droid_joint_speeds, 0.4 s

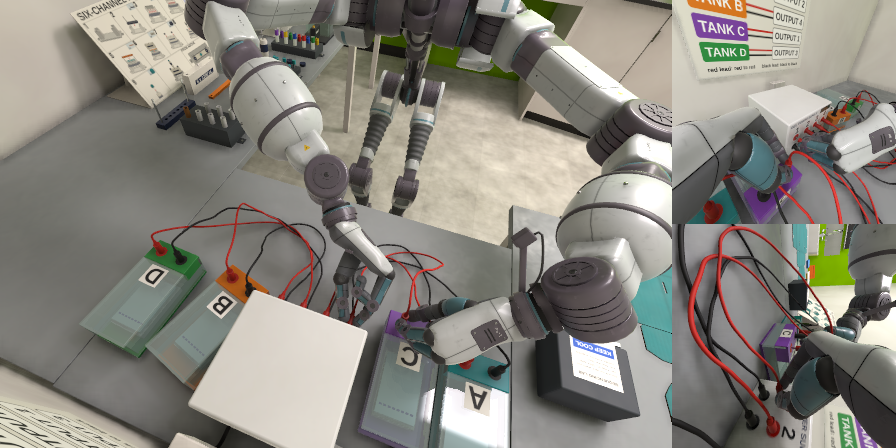R joints 139 23 -120 89 34 -15 11, 942 78 76, 81 0 -59, 0 100 0, 0, tips 21 44 152, 24 70 155, 9 56 78. L joints 120 41 -84 65 125 -56 -5, 927 176 103, -28 -52 -81, -88 47 0, 0, tips 21 -47 152, 24 -72 155, 9 -56 79. Torso joints 298. Base. Camera 1173 101 632, -60 -17 -78, -33 94 4

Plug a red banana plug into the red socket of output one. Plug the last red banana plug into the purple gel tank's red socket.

[0.00, -0.01, -0.01, -0.02, 0.01, 0.01, 0.00, 1.00, 0.000, 0.000, 0.000, 0.000, 0.000, 0.000, 0.000, 0.000, 0.000, -0.01, 0.00, 0.00, 0.00, 0.00, 0.00, 0.00, 1.00, 0.000, 0.000, 0.000, 0.000, 0.000, 0.000, 0.000, 0.000, 0.000, 0.000, 0.000, 0.000, 0.000]
